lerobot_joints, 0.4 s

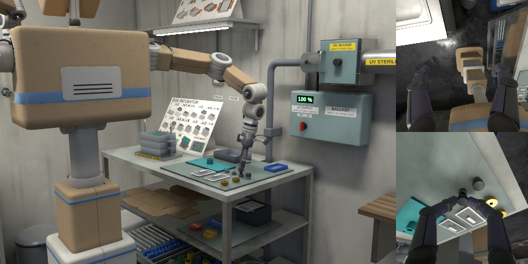R joints 115 103 98 73 67 11 -46, -173 -571 46, 12 15 -98, -76 65 0, 16, tips 0 -15 145, 0 17 146. L joints 142 1 -129 81 -61 55 -103, 430 124 398, 0 0 -100, -1 -100 0, 126, tips 0 75 146, 0 -74 147. Torso joints 636. Base. Camera -1263 429 458, 80 -58 -18, -59 -81 -1
{"right_j1.pos": 114.8, "right_j2.pos": 103.2, "right_j3.pos": 97.6, "right_j4.pos": 73.0, "right_j5.pos": 66.6, "right_j6.pos": 11.4, "right_j7.pos": -45.9, "right_grip.pos": 13, "right_thumb_x.pos": 0.0, "right_thumb_y.pos": -15.4, "right_thumb_z.pos": 145.3, "right_index_x.pos": 0.0, "right_index_y.pos": 17.3, "right_index_z.pos": 145.7, "left_j1.pos": 141.6, "left_j2.pos": 0.9, "left_j3.pos": -129.2, "left_j4.pos": 81.3, "left_j5.pos": -60.9, "left_j6.pos": 55.1, "left_j7.pos": -103.5, "left_grip.pos": 100, "left_thumb_x.pos": 0.0, "left_thumb_y.pos": 74.5, "left_thumb_z.pos": 146.0, "left_index_x.pos": 0.0, "left_index_y.pos": -74.1, "left_index_z.pos": 146.5, "t1.pos": 635.8, "forward.pos": 0.0, "left.pos": 0.0, "turn_left.pos": 0.0}

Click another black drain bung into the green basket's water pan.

{"right_j1.pos": 112.3, "right_j2.pos": 85.2, "right_j3.pos": 93.7, "right_j4.pos": 96.0, "right_j5.pos": 69.3, "right_j6.pos": 9.3, "right_j7.pos": -66.2, "right_grip.pos": 1, "right_thumb_x.pos": 0.0, "right_thumb_y.pos": -1.9, "right_thumb_z.pos": 139.3, "right_index_x.pos": 0.0, "right_index_y.pos": -4.5, "right_index_z.pos": 136.8, "left_j1.pos": 141.5, "left_j2.pos": 0.9, "left_j3.pos": -129.2, "left_j4.pos": 81.3, "left_j5.pos": -60.8, "left_j6.pos": 55.1, "left_j7.pos": -103.5, "left_grip.pos": 100, "left_thumb_x.pos": 0.0, "left_thumb_y.pos": 74.5, "left_thumb_z.pos": 146.0, "left_index_x.pos": 0.0, "left_index_y.pos": -74.1, "left_index_z.pos": 146.5, "t1.pos": 635.8, "forward.pos": 0.1, "left.pos": 0.0, "turn_left.pos": 0.0}
